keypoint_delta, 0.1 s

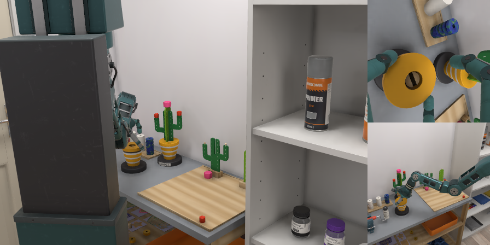R -228 598 1689, 31 78 54, 95 -31 -9, 88, tips 0 -60 152, 38 22 152, -47 27 153. Base. Camera 724, -1 30 95, 100 3 0

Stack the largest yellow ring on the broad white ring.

R500506500514495499487504501t500504500i502501500m505495500 B500500500
